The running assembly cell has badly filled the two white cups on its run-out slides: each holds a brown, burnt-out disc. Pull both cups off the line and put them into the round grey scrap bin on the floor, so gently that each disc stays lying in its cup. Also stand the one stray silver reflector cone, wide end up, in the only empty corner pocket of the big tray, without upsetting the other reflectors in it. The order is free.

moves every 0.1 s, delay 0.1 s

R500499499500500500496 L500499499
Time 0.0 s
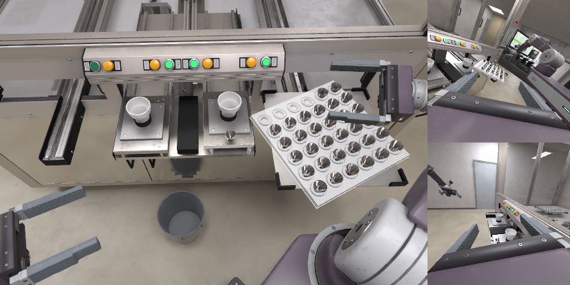C558 R566614358403513520516471594110e601560312 L449617288586514548550475417110e430565231

R494505499498502498500
R486513501495506495490
R478521503492510493500
R474526504490512491494 L499500498
R473528503489512490500
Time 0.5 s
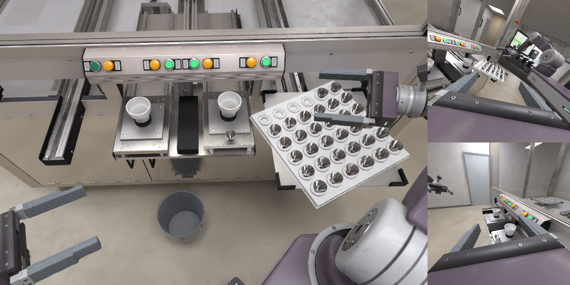C558 R559621359407521528524478595094e599555312 L449617288586514548550475417110e430565231

R473528503489512489494
R473529504489513489500
R474529503489513490494
R474529502489513490500
R474528502489512490494
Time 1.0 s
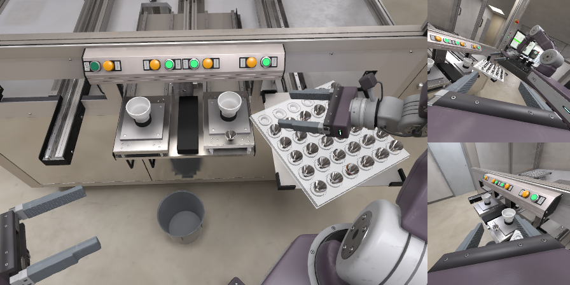C558 R545637362421544542542491590082e589547315 L449617288586514548550475417110e430565231

R474528502489512489500
R474528502489513489494
R474528501489513490500
R474528501489513490495
R475528501490513490500
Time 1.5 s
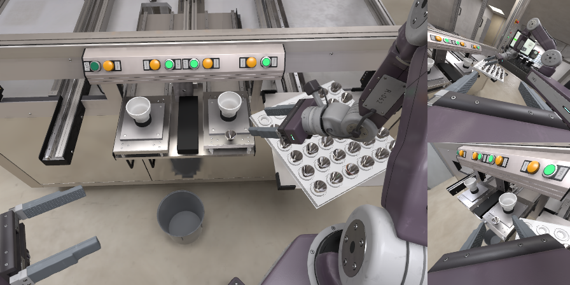C558 R532651363439564547559498581070e571545322 L449617288586514549550475417110e430565231

R475527501490513490496
R477524501491511491500
R481519501492509492500
R488512500495507495500
R495504499
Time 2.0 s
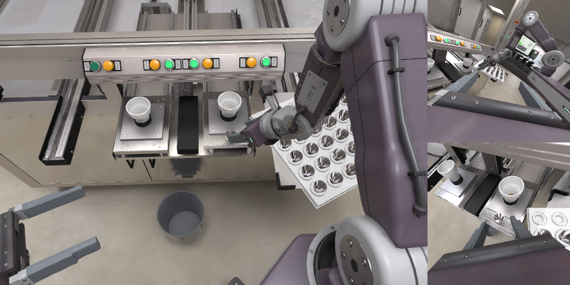C558 R519666364461581544575500566061e548547326 L448617288586514548550475417110e430565231

R500500499
R501499500500500500500
R501499500
hold
hold
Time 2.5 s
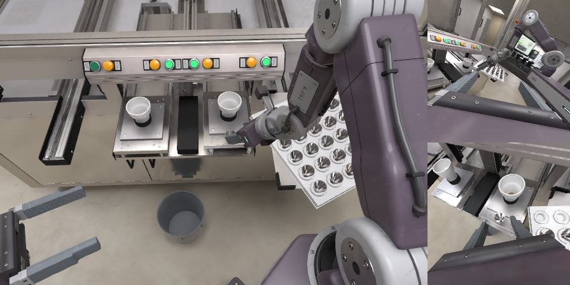C558 R518666364463582544576500565061e545547326 L449617288586514548550475417110e430565231

hold
R500498498
R501498498
hold
hold
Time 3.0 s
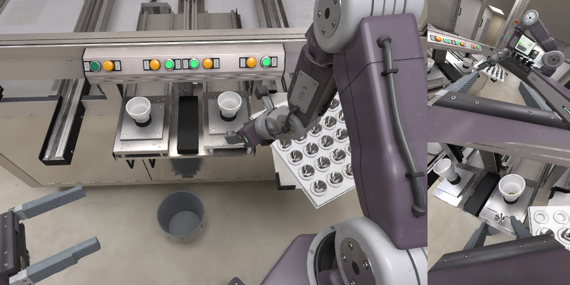C558 R518666364463582544576500565061e545547326 L449617288586514548550475417110e430565231

R499500500500500500497
R496506503
R494514507
R492519510500500500497
R491520512
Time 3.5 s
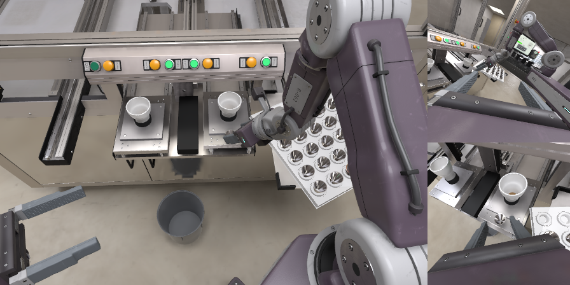C558 R517670367463582543576500565055e544550327 L449617288586514549550475417110e430565231

R492517510500500500497
R494512507
R497506503
R499501501501500500500
hold
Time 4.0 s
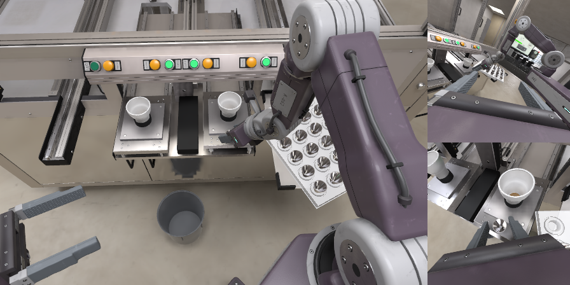C558 R513677371463582543576501565052e541559330 L449617288586514548550475417110e430565231

R501499498500500500497
hold
R500499499500500500497
hold
R500499499500500500497
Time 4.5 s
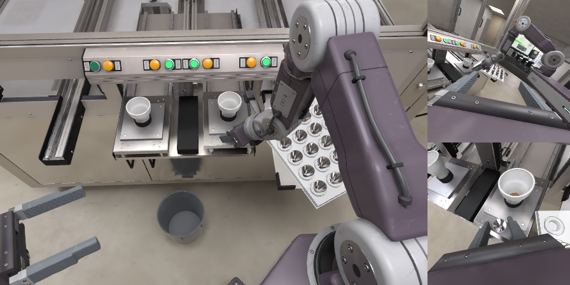C558 R513677371463582543576500565046e541559330 L449617288586514548550475417110e430565231

hold
R501499499501500500497
hold
R500499499500500500497
hold
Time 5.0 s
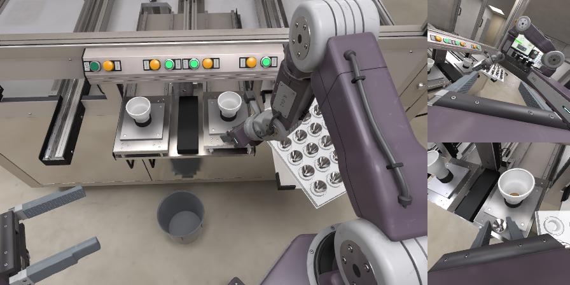C558 R513677371463582544576500565037e541559330 L449617288586514548550475417110e430565231

R500499499500500500497
hold
R501499499500500500497
hold
hold
R500499499
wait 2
R502488499
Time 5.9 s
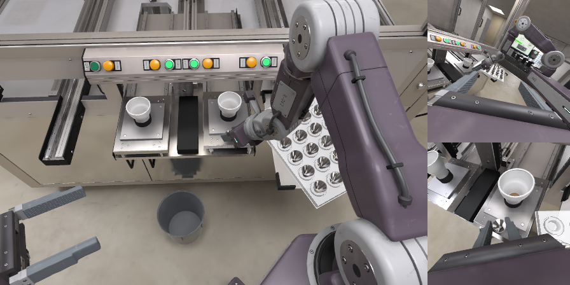C558 R513677371463582543576500565034e541559330 L449617288586514548550475417110e430565231

R505477499
R512470500
R521469502500499500500
R533477504500497500500
R544488505500496500500
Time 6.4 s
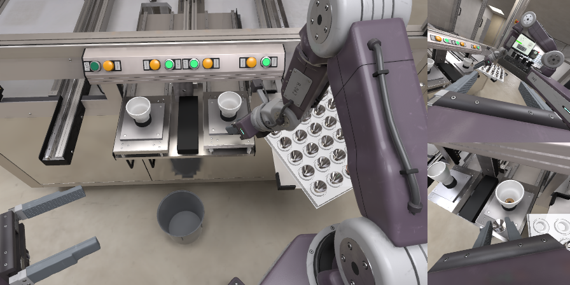C558 R518667372463582543576500565034e546549327 L448617288586514548550475417110e430565231

R549495505500496500500
R548498506500497500500
R538503509500497500500
R525507513500497500500
R510510517500497500500
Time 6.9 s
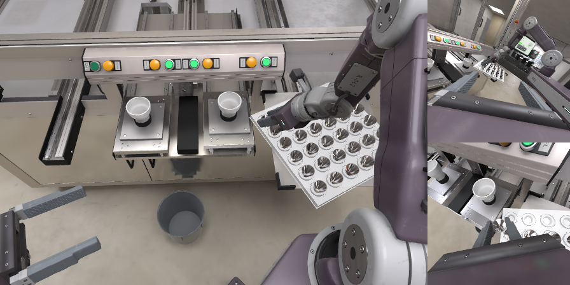C558 R541664375460582541571500570034e565548326 L449617288586514548550475417110e430565231

R499511520500497499500
R494511519
R494508515501499500500
R496504508
R499500502
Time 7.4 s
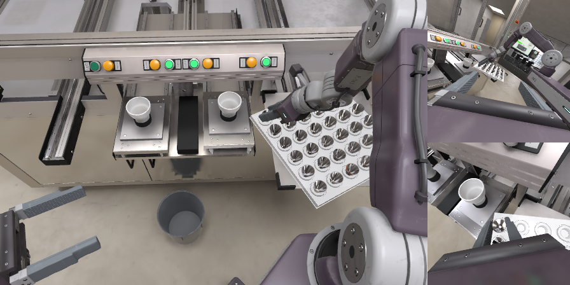C558 R542670385458582539568500573034e566557330 L448617289586514548550475417110e430565231

hold
hold
hold
R500503499
R501507499
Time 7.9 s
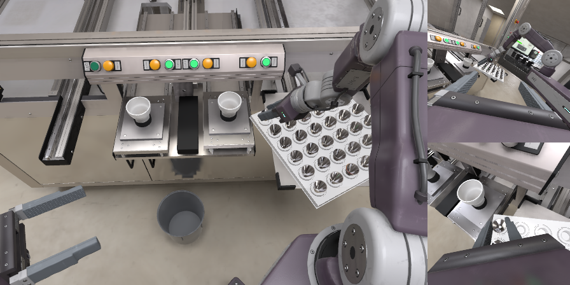C558 R541670386458582539568500573034e565558330 L449617288586514548550475417110e430565231

R501509499
R501507499
hold
R500500499500500500514
hold
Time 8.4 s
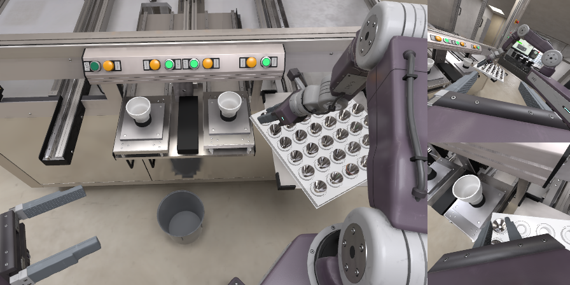C558 R542674386458582539568500573034e566561331 L449617288586514548550475417110e430565231

hold
hold
hold
hold
R504489494
R508479490
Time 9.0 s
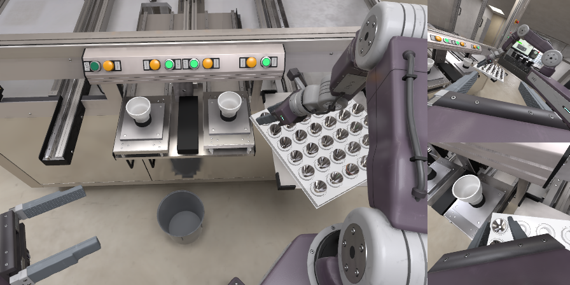C558 R542674386458582539568500573048e566561331 L449617288586514548550475417110e430565231

R504471488
R494468488500500499507
R477468491499499499500
R462470495499499500512
R454471497
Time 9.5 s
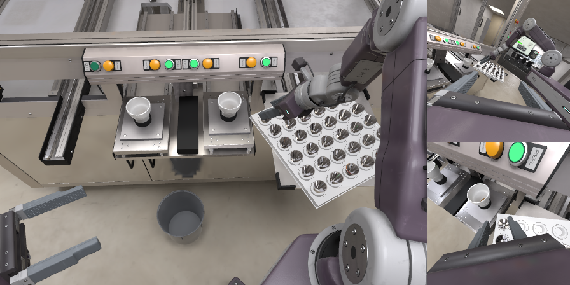C558 R540660382459582539568500573050e563548326 L449617288586514548550475417110e430565231

R453472497499499500505
R453472497
R454472497500500500505
R454471497500500500500
R453471498499499500505
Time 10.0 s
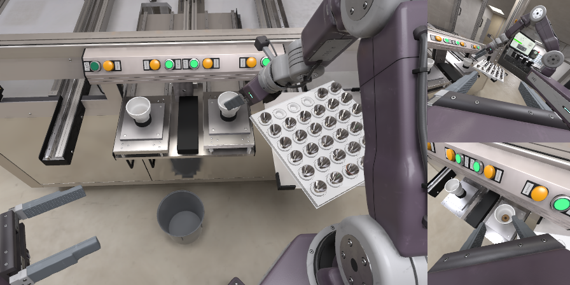C558 R515646381459583538568500573070e547537319 L449617288586514548550475417110e430565231

R453472498
R454472499500500500505
R454472498500500500500
R454471498499500500505
R454471498
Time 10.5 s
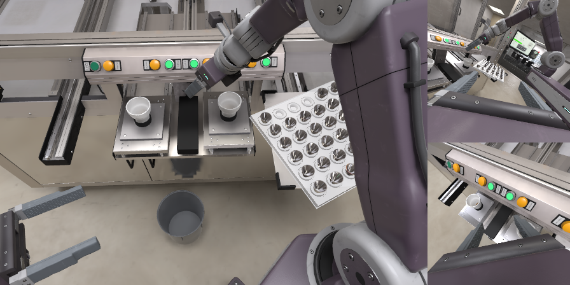C558 R493633381460584537567500574080e535532311 L448617288586514548550475417110e430565231

R454472498499499500505
R454472498
R455472498500500500504
R456473498
R460475498500500500500
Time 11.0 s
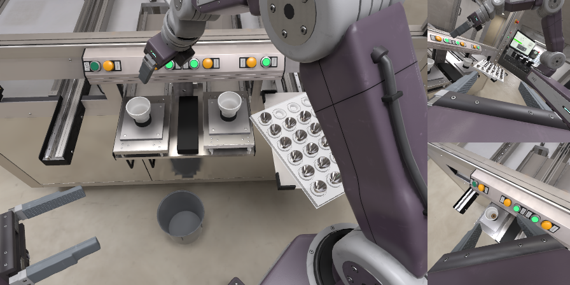C558 R466617380460585536566500575094e525533307 L448617288586514548550475417110e430565231

R469481498
R479486499
R489492499
R497497499500500501503
hold
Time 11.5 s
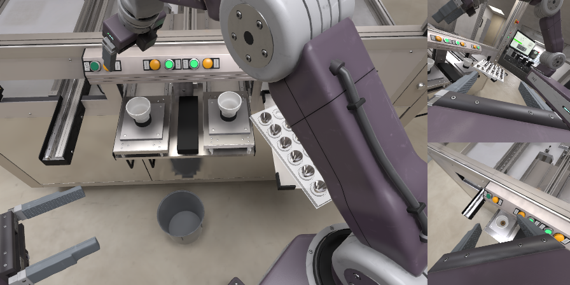C558 R451609379461585535567499575094e518538307 L448617288586514548550475417110e430565231

hold
hold
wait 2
R501500499 L501500499
R501504499e499508501 L501504499e500507500
R501510499e499514501 L501511499e500513500
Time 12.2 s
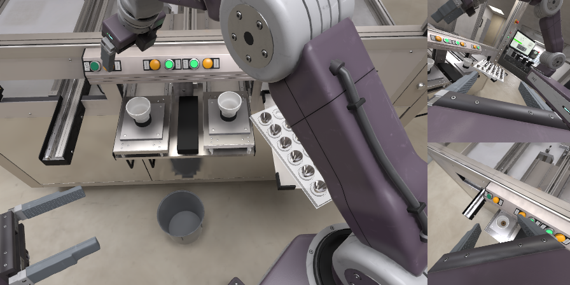C558 R451609379460585535567500575097e518538307 L448617288586514548550475417110e430565231

R501517499e499520501 L501517499e500519500
R501521499e499523502 L501521499e500523500
R501526499e499526502 L501526499e499527501
R501526499e499526502 L501527499e499528501
R501525499e499525502 L501525499e499527501
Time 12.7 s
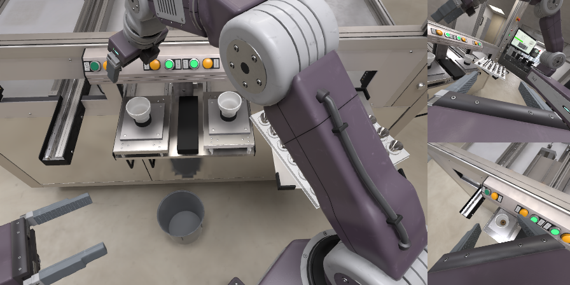C558 R451617379460585535567500575097e518547307 L448626288586514548550475417110e430575231

R501522499e499524501 L501522499e500524501
R501521499e499524501 L501521499e500523500
R501521499e499524501 L501521499e500523500
R501521499e499524501 L501521499e500523500
R501523499e499524501 L501522500e500525501
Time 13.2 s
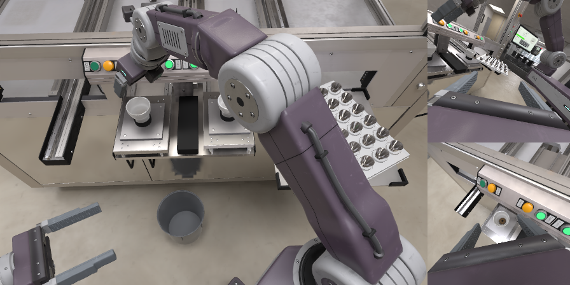C558 R451630380460585535567500575097e518559307 L448639288586514548550475417110e430587231

R501522499e499524501 L501522500e500524501
R501520499e499524501 L501521499e500523500
R501521499e499524501 L501522499e500524500
R501521499e499524501 L501521499e500524500
R501521499e499524501 L501521499e500524500
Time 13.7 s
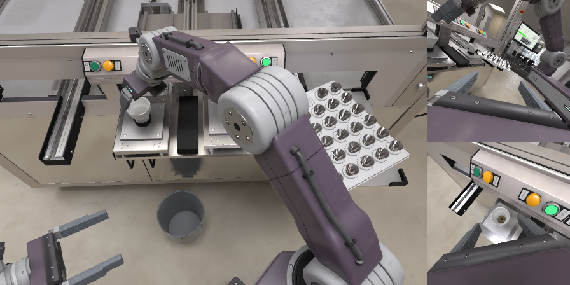C558 R451643380460585535567500575097e518571307 L449652288586514548550475417110e430599231

R501520499e499524501 L501520499e500523500
R501518499e500523501 L501518499e500521500
R501512499e500519501 L501512499e501516500
R501506499 L501506499
R501501499
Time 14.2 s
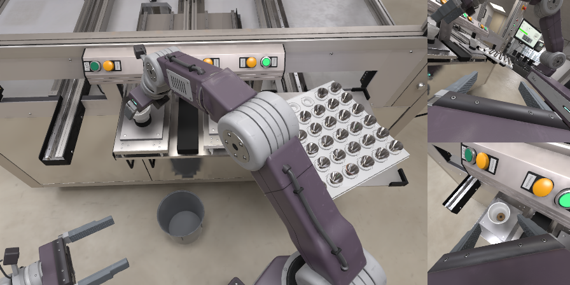C558 R451653379460585535567500575097e518582307 L449662288586514548550475417110e430610231

hold
hold
R500501500500500500496
R495507505
R490514509500500500494
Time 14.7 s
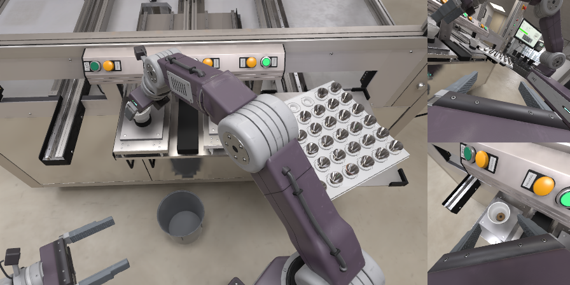C558 R451654379460585535567500575097e518583307 L449663288586514548550475417110e430610231

R487519513500500500495
R486519514500500500495
R488517512
R491513509
R495506504 L501499499
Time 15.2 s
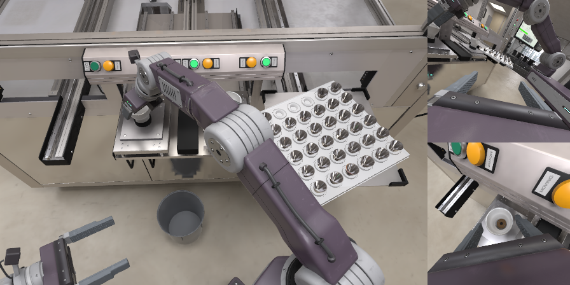C558 R444663386461585535567500575086e512597313 L448663288586514549550475417110e430610231

hold
R501499499
R501499499501500501494
hold
R501499499500500500500
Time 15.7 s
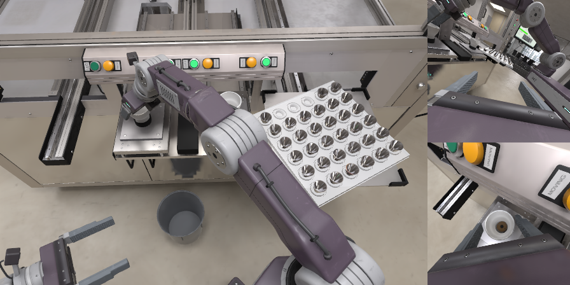C558 R443665387460585535567500575086e511600314 L449663288586514548550475417110e430610231

R501499499500500500494
hold
R501499499500500500494
hold
R501499499500500500494
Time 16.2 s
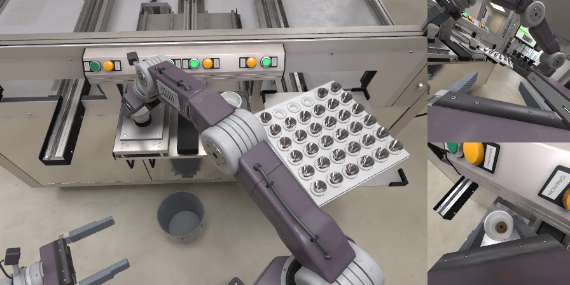C558 R443665387460585535567500575073e511601314 L449663288586514548550475417110e430610231

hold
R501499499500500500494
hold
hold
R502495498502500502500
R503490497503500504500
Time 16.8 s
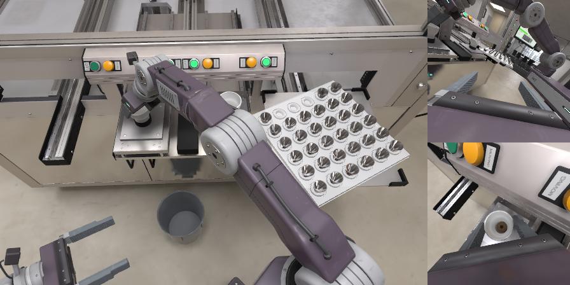C558 R443665387461585535567500575072e511601315 L449663288586514548550475417110e430610231

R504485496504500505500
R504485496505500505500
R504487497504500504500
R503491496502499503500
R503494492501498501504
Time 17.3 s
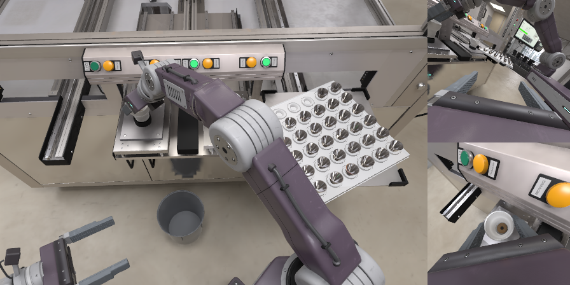C558 R444659386454579541567500575074e515589310 L449663288586514548550475417110e430610231

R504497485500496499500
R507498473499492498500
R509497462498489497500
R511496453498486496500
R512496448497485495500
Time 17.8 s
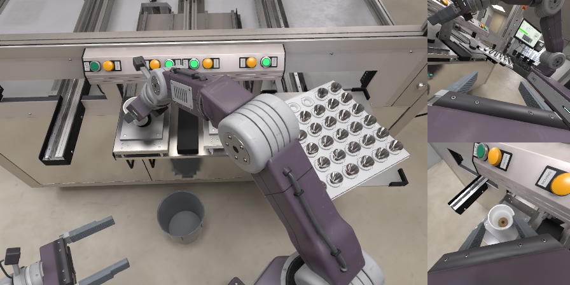C558 R446657378451579538560499580074e519581305 L448663288586514548550475417110e430610231

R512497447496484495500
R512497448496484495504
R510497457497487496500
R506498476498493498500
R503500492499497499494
